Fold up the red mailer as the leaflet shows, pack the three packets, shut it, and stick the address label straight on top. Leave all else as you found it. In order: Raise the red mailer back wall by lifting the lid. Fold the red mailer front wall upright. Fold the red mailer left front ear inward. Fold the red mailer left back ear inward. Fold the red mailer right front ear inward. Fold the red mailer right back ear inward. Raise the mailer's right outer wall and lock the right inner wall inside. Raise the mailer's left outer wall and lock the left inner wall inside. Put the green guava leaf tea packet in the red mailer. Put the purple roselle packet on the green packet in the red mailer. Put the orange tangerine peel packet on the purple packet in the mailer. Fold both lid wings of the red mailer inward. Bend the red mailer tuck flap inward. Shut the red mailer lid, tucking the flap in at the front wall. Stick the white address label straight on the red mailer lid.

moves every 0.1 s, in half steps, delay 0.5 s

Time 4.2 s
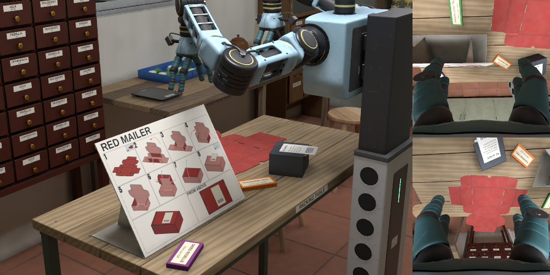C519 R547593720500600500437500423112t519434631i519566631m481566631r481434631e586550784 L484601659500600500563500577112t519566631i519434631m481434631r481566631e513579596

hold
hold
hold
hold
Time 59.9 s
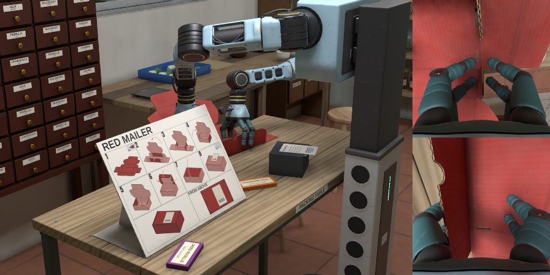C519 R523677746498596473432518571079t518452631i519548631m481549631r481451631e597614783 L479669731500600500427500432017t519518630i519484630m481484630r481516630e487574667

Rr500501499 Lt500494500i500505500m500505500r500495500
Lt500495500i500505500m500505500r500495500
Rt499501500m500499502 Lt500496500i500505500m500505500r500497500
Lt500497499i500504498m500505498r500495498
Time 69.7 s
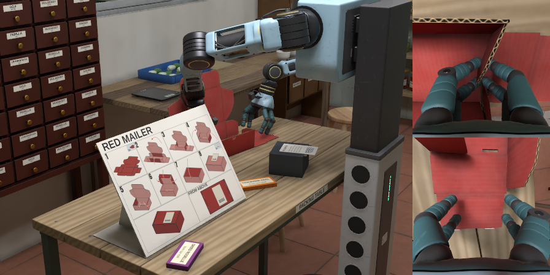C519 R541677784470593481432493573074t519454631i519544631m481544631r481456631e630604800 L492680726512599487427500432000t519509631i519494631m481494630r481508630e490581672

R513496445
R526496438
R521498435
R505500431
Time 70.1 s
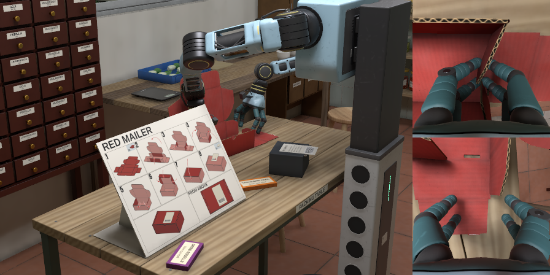C519 R534677785470594481432493573074t519454631i519544631m481544631r481456631e624606799 L492680726512599487427500432000t519509631i519494631m481494630r481508630e490581672

R475502431498498502500
R446504432495498505500
R418504436490498510500i500498500
R407502440484498517500e437524469
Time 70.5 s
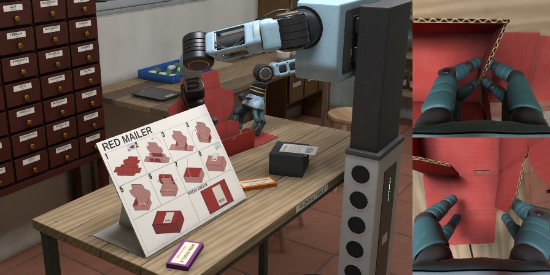C519 R534676777470594482432492573075t519454631i519545631m481544631r481456631e624607798 L492680726512599487427500432000t519509631i519494631m481494630r481508630e490581672

R426500456486498515500t500501500
R460498478
R501498506495500505500
R530498530
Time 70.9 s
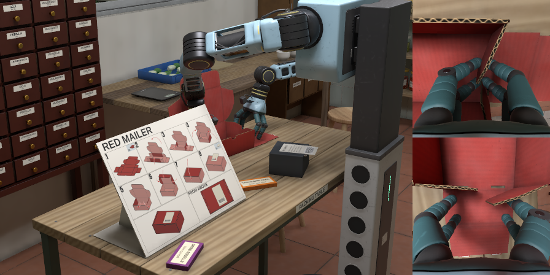C519 R533676767469593481432493573075t519454631i519545631m481544631r481456631e622610795 L492680727512599487427500432000t519509631i519494631m481494630r481508630e490581672

R548500542497500503500i500502500
R555500547497500503500
R554500549
R554498549498496502500i500499500r500501500
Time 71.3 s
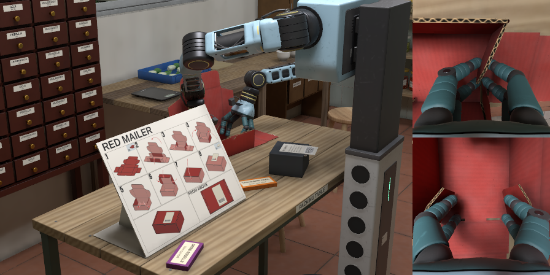C519 R521676759463589474432493573072t519455631i519543631m481544631r481456631e614613791 L492680726512599487427500432000t519509631i519494631m481494630r481508630e490581672

R553490545505478503500t500504500i500493500m500495500r500506500
R551482538513458505500i500493500
R549480536520440511500i500498500m500497500r500503500
R546480533525432514500t500503500i500495500m500496500r500505500
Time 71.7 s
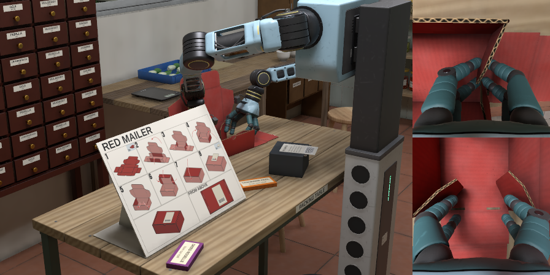C519 R528676765461588472432492573072t519456631i519544631m481544631r481456631e623611795 L492680726512599487427500432000t519509631i519494631m481494630r481508630e490581672

R540486532527430518500i500499500m500498500r500501500
R534490528528430523500t500503500i500494500m500495500r500506500
R531496528525430526500t500504500i500499500r500502500
R527498525524428530500i500495500m500495500r500505500
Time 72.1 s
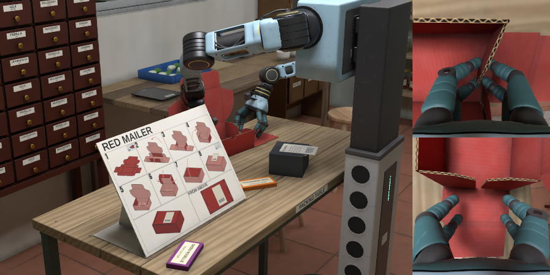C519 R536675771462588471426490566065t519458631i519540631m481542631r481459631e629607798 L492680726512599487427500432000t519509631i519494631m481494630r481508630e490581672

R525500524523428532500t500501500i500499500m500499500r500501500
R524502522523430534500m500499500
R521504523523430534500t500504499i500495499m500494499r500505499
R521504523523432534500t500503500i500499500m500498500r500502500
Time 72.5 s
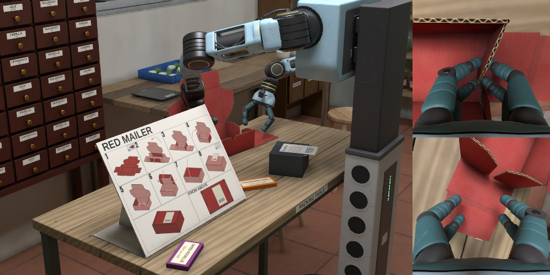C519 R543672776465588470409474532059t519461631i519537631m481538631r481462631e634601801 L492680727512599487427500432000t519509631i519494631m481494630r481508630e490581672

R519504523523430534500t500504499i500494499m500495499r500506499
R522504521523434532500t500501500i500501500m500501500r500499500
R513502515517452524500
hold
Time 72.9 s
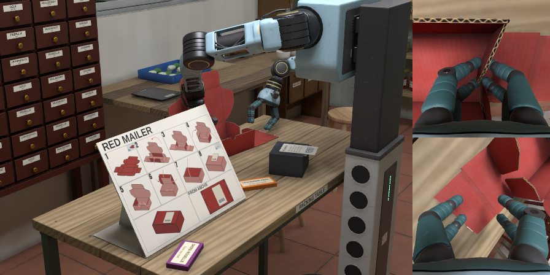C519 R548672780461586466412455486054t519464631i519534631m481535631r481465631e640596802 L492680727512599487427500432000t519509631i519494631m481494630r481508630e490581672

hold
hold
hold
hold
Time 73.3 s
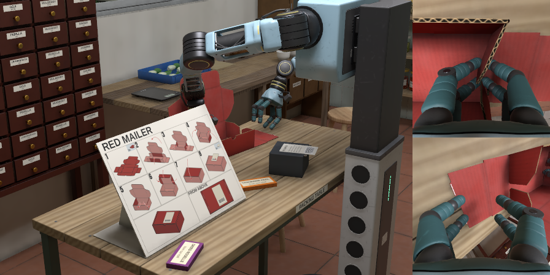C519 R551672783459583463431445453046t519468630i519530631m481531631r481469631e642595803 L492680727512599487427500432000t519509631i519494631m481494630r481508630e490581672

hold
hold
hold
R496502499
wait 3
R500510500
R500520498502500498500
R500530498
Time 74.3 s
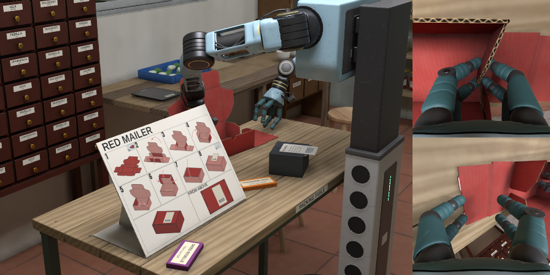C519 R552672784459582461440443444049t519467631i519532631m481533631r481467631e643594803 L492680727512599487427500432000t519509631i519494631m481494630r481508630e490581672

R499532496
R492524492500500498500
R486514489
R484504488e485504503
R485504486t500499500
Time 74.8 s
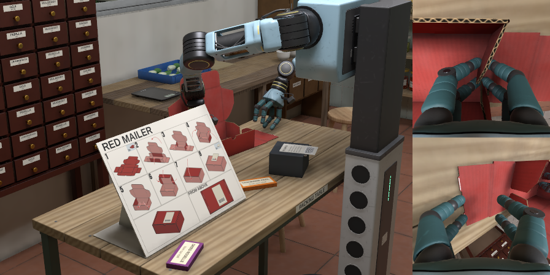C519 R552673784459583462440444444049t519467631i519532631m481533631r481467631e643595802 L492680727512599487427500432000t519509631i519494631m481494630r481508630e490581672

R485504486t500498501r500499501
R485504486r500499501
hold
R489504487
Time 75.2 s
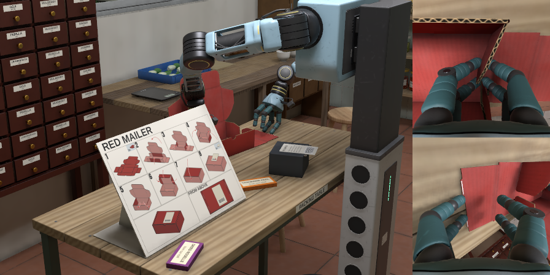C519 R551677783460583462439445443048t519468631i519532631m481533631r481468630e641597802 L492680727512599487427500432000t519509631i519494631m481494630r481508630e490581672

R488494489i500499500m500499500
R489482487t500504500i500495500m500495500r500506500
R487470487r500507499
R487460487t500506499
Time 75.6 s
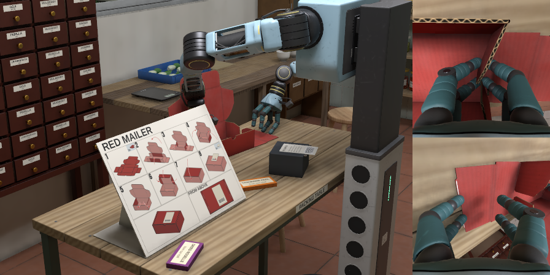C519 R550677782460584463439446443051t519466631i519532631m481533631r481466631e640597802 L492680727511599487427499432000t519509631i519494631m481494630r481508630e490581672

R483458484
R478460479
R475464476
R471466473
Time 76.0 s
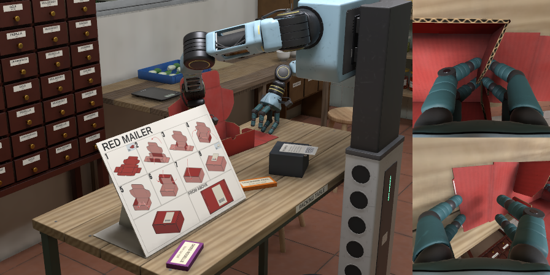C519 R549676782461584463439446442053t518463632i519531631m481532631r481463631e639597802 L492680727511599487427499432000t519509631i519494631m481494630r481508630e490581672

R468470470
R466476468
R471486473
hold
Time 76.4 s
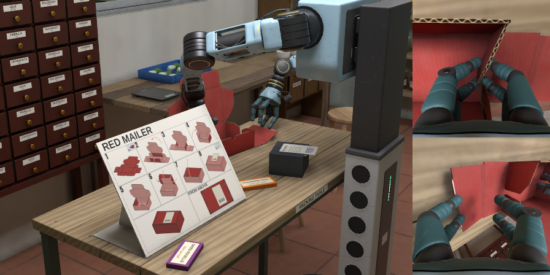C519 R548669780461584463438446442049t518463631i519528631m481528631r481462631e640595803 L492680727511599487427499432000t519509631i519494631m481494630r481508630e490581672

Rt500504501
Ri500502500m500501500r500503501
Rt500500501m500502500r500501501
Rt500498501i500503500r500499501
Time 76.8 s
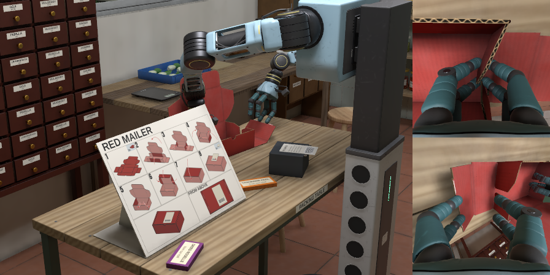C519 R545664778461585464438447442048t518464630i519528631m481528631r481464630e638594804 L492680727511599487427499432000t519509631i519494631m481494630r481508630e490581672

R497512495m500502500r500498501
R510520509i500502500m500502500
R525532524t500497501r500497501
R537540535
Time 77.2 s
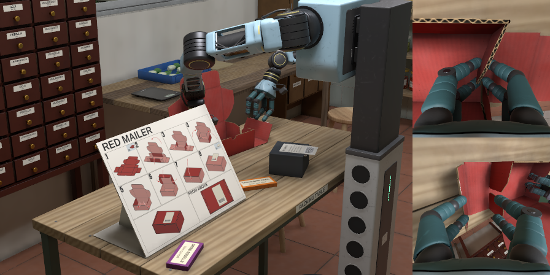C519 R543662776461584463438446442041t518470630i519528631m481528631r481470630e637595804 L492680727511599487427500432000t519509631i519494631m481494630r481508630e490581672

R537546535m500501500
R527552527i500501500
R517558516t500499500i500502500m500502500r500499500
R509548506
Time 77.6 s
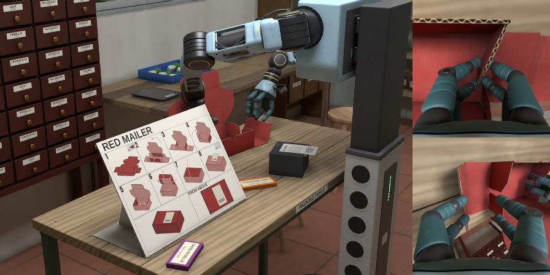C519 R544662777460584463439446442044t518471630i519531631m481530631r481471630e638595804 L492680727511599487427500432000t519509631i519494631m481494630r481508630e490581672

R502530502
hold
hold
hold
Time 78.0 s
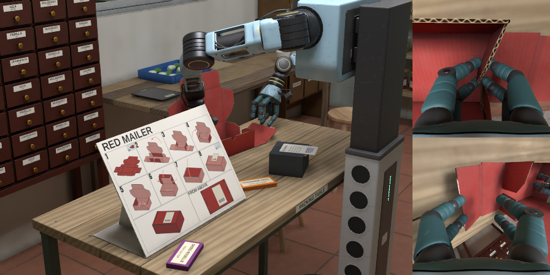C519 R549669782460583462439445443047t518468631i519531631m481531631r481468631e642594803 L492680727512599487427500432000t519509631i519494631m481494630r481508630e490581672

hold
hold
R481506502
R463510502
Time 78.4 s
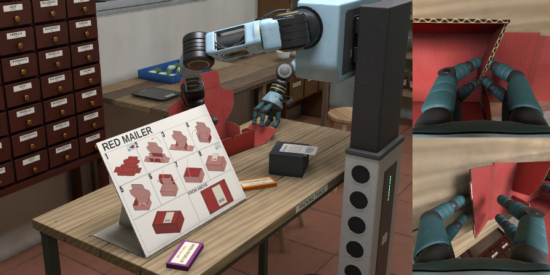C519 R551675783460583462439444443049t518467631i519533631m481533631r481467631e641596802 L492680727512599487427500432000t519509631i519494631m481494630r481508630e490581672

R451510497
R449508488
R449504482
R450500476500500502500
R455480473496500509500
R463456473494500517500
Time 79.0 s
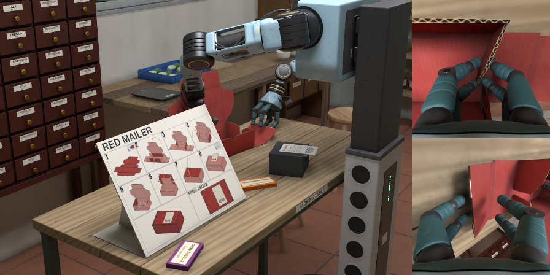C519 R549676783460583462439445443049t518467631i519533631m481533631r481467631e639597802 L492680727511599487427500432000t519509631i519494631m481494630r481508630e490581672

R473436475485500527500
R479428477480500534500
R477426474472498541500
R472430469469496544500t501501500r500502500
